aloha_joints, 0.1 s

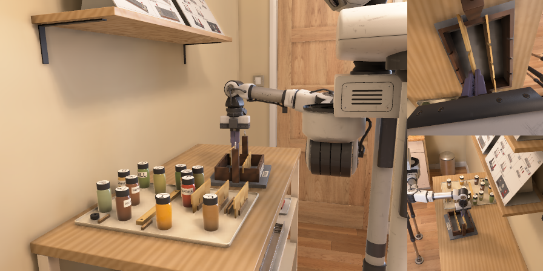R joints 94 99 -83 81 -78 99 -106, 589 -450 120, -1 7 -100, -100 -8 0, 3. Torso joints 624. Base. Camera 249 817 422, 34 -92 -19, -94 -34 -4
[1.640, 1.731, -1.451, 1.408, -1.366, 1.733, -1.858, 0.03, 0.624, 0.000, 0.000, 0.000]

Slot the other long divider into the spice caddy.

[1.643, 1.727, -1.460, 1.426, -1.383, 1.718, -1.848, 0.00, 0.624, 0.000, 0.000, 0.000]
